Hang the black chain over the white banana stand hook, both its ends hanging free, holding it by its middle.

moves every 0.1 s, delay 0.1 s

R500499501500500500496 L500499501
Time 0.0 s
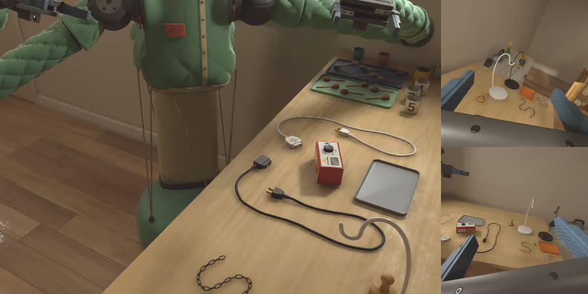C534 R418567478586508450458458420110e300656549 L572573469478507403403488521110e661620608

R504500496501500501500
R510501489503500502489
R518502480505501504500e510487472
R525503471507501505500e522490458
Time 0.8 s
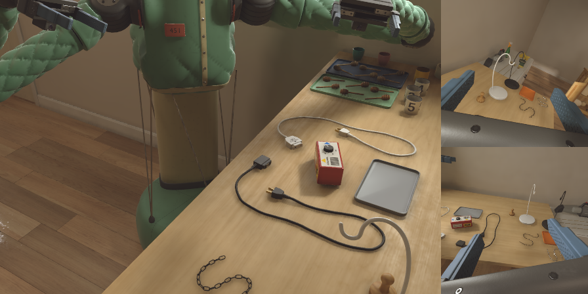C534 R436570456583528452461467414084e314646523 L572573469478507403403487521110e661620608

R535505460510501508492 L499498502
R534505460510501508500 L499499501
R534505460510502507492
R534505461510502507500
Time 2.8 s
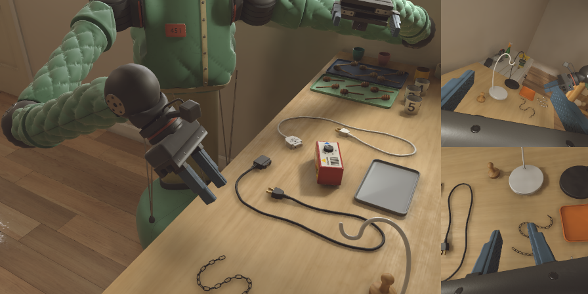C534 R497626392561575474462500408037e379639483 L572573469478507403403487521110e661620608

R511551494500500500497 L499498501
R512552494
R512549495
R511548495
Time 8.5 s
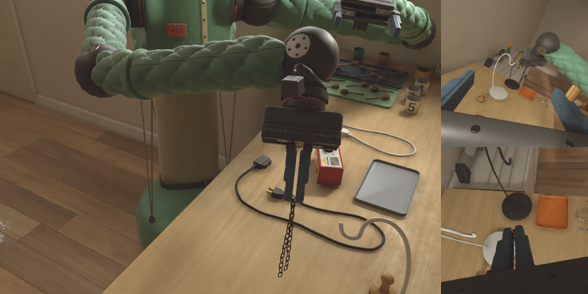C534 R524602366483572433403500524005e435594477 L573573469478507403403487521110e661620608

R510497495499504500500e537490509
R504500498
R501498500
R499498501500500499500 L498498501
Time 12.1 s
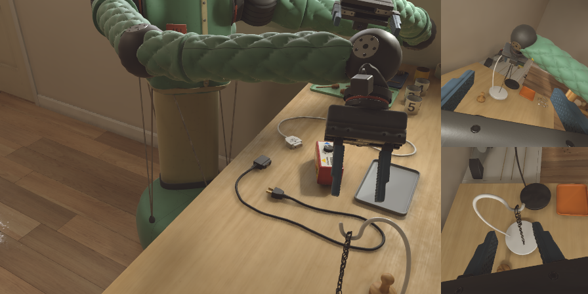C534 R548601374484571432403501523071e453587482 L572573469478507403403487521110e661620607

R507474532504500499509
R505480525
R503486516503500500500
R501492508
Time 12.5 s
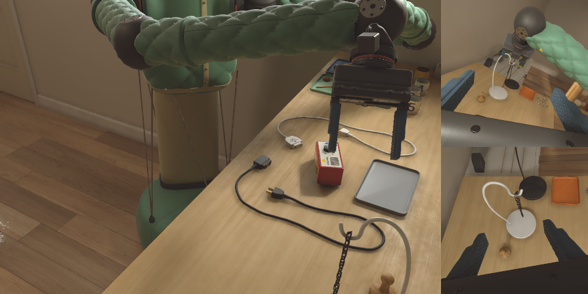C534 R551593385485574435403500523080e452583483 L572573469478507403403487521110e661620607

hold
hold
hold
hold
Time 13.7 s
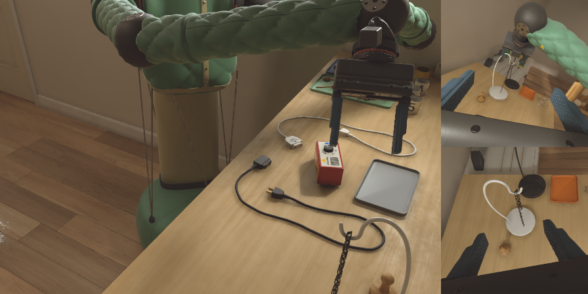C534 R551592385484575435403500523080e452582483 L572573469478507403403487521110e661620607

hold
hold
hold
hold
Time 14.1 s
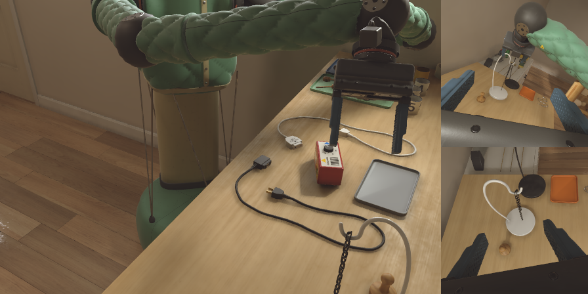C534 R551592385484575435403500523080e452582483 L572573469478507403403487521110e661620607

hold
hold
hold
hold
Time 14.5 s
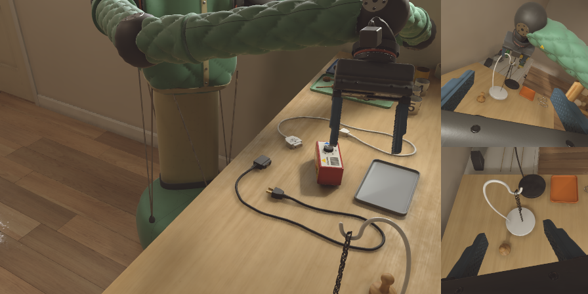C534 R551592385484575435403500523080e452582483 L572573469478507403403487521110e661620607

hold
hold
hold
hold
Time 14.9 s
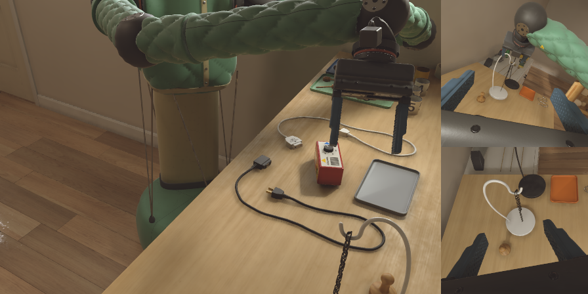C534 R551592385484575435403500523080e452582483 L572573469478507403403487521110e661620607

done
